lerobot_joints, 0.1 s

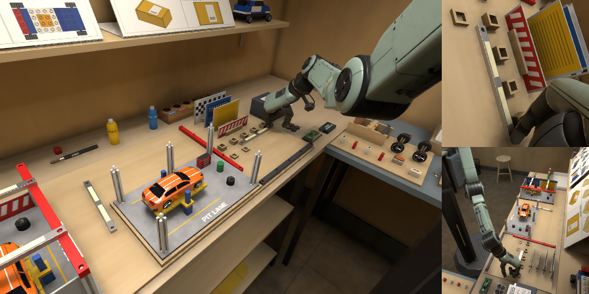R joints 97 32 52 24 -61 -94, 56 -670 841, -31 -30 -90, 92 -33 -20, 16, tips 19 32 149, 20 81 150, 8 53 89, -13 48 80. Torso joints 763. Base. Camera 326 148 1292, -6 -82 -57, -100 2 8
{"j1.pos": 97.0, "j2.pos": 32.0, "j3.pos": 52.3, "j4.pos": 24.2, "j5.pos": -61.3, "j6.pos": -94.0, "grip.pos": 14, "thumb_x.pos": 19.4, "thumb_y.pos": 31.6, "thumb_z.pos": 148.5, "index_x.pos": 20.0, "index_y.pos": 81.1, "index_z.pos": 150.2, "middle_x.pos": 7.9, "middle_y.pos": 52.9, "middle_z.pos": 89.3, "ring_x.pos": -13.3, "ring_y.pos": 48.4, "ring_z.pos": 79.7, "t1.pos": 762.6, "forward.pos": 0.0, "left.pos": 0.0, "turn_left.pos": 0.0}

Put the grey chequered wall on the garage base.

{"j1.pos": 98.0, "j2.pos": 29.4, "j3.pos": 56.5, "j4.pos": 23.8, "j5.pos": -63.9, "j6.pos": -94.0, "grip.pos": 14, "thumb_x.pos": 19.5, "thumb_y.pos": 31.5, "thumb_z.pos": 148.6, "index_x.pos": 19.8, "index_y.pos": 80.9, "index_z.pos": 150.0, "middle_x.pos": 7.8, "middle_y.pos": 52.9, "middle_z.pos": 88.9, "ring_x.pos": -13.3, "ring_y.pos": 48.5, "ring_z.pos": 79.3, "t1.pos": 762.5, "forward.pos": 0.0, "left.pos": 0.0, "turn_left.pos": 0.0}
